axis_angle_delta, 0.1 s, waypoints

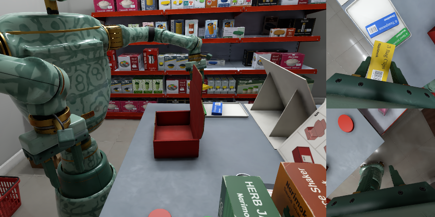R 468 -246 996, 0 0 -100, 4 -100 0, 46. L 353 554 973, 21 -6 -98, -29 -96 0, 54. Base. Camera 850 -378 1301, -57 71 -41, 79 61 -3

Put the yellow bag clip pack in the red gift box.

right position: 0.0 0.1 0.0; rotation: 0.30 -0.95 -0.03 0.8
left position: 0.0 0.0 0.0; gripper: 4.9
base: 0.1 -0.6 3.3
